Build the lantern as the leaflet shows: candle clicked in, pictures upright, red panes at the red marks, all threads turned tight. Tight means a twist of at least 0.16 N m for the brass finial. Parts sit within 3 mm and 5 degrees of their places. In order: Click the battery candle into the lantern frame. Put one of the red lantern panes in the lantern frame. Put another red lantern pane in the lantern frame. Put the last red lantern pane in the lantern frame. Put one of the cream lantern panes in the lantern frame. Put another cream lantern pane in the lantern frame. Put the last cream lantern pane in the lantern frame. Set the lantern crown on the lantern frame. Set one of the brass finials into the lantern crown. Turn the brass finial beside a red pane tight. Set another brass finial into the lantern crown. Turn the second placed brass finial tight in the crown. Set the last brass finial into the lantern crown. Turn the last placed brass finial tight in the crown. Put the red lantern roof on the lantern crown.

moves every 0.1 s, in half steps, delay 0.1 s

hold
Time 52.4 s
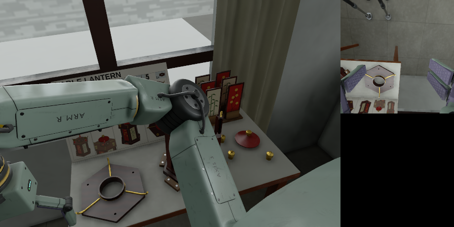C538 R436598291500600500406500466120e501572343

R500496500
R500486500e500486500
R500480500e500478500
R500484500e500482500
hold
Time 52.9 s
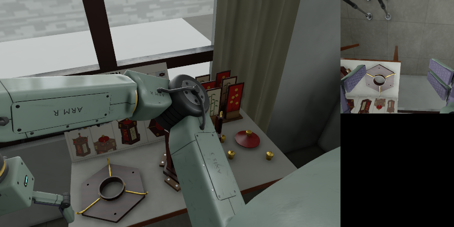C538 R436595291500600500406500466120e501570343

hold
hold
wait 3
B502498500
B506493498
B512484496
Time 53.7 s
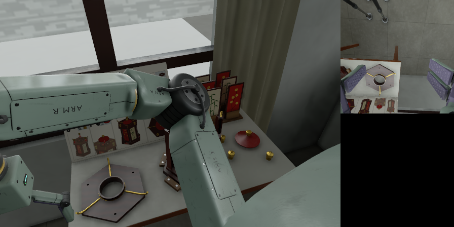C538 R436595292500600500406500466120e501569344

B519476494
B525469493
B528465491
B531462491
B531461491
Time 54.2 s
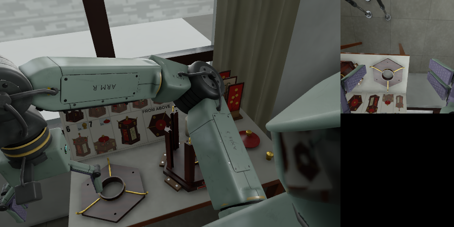C538 R447595308500600500405500468120e513569359

B530462491
B527466491
B523471493
B519477494
B512485496
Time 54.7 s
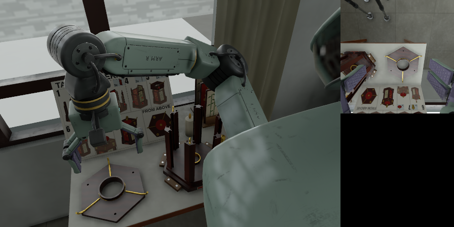C538 R463595332500600500404500471120e531569380

B506493498
hold
hold
hold
hold
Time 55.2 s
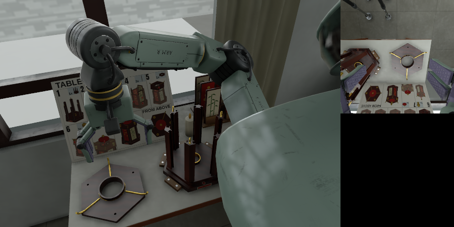C538 R466595337500600500404500472120e535569385

R515500527500506500500
R529498558500514500493
R540498583500522500500e582502512
R546500591500530500488e598488502
R548500591500534500500e592494498
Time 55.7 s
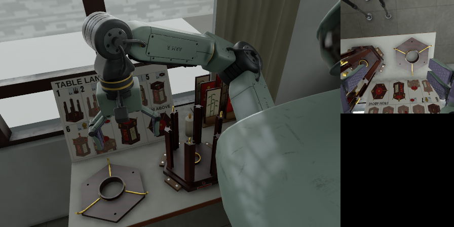C538 R472595347500600500402500481116e544570387

R548500593500534500494
R545500595500534500500
R547500595501536498493e569500491
R550500594502536499500e567494486
R550500592502534499493e558500488
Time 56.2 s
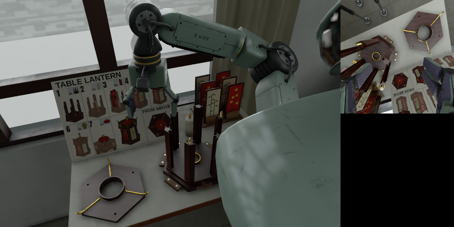C538 R484595373500600499401500513100e566571386

R552504592500534500500e551504488
R550506592500534500493e553486476
R551506590502534499500e545480474
R553506589502534499493e537492482
R550520586502534501500
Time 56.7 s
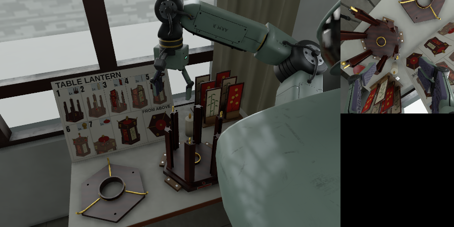C538 R498596397500600499410500544088e580569381

R549538583502534501494
R540560568502534499500
R530578553501534498493
R520594537500534500500
R514600525502534501494
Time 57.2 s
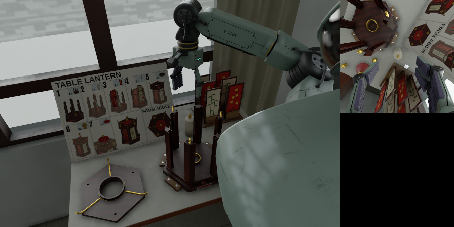C538 R510608416500600499428501569076e588575381

R507592512502530501500
R503578505502524501500
R502550501502516501500
hold
R500500500500500500500
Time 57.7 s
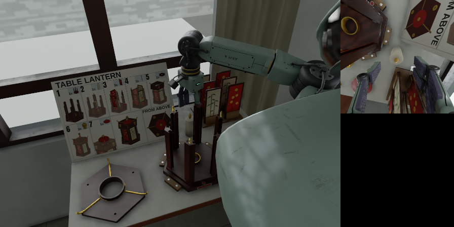C538 R512630420500600500447500585070e592584381

hold
hold
R499524496
R498546493500500500490
R499556496
